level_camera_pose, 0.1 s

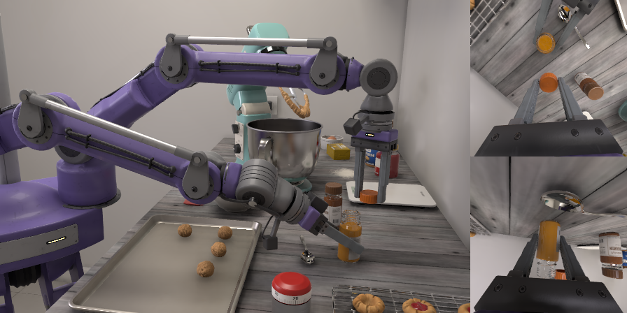R 228 385 785, 80 58 19, -23 0 97, 42. L 277 303 841, 0 100 0, -74 0 67, 38. Camera 421, 0 26 97, 100 0 0
R557596446580558519477500597042 L569576460500600500426500567038

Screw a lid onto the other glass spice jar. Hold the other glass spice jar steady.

R557596446580558519477500597032 L565573455500600500405500532000
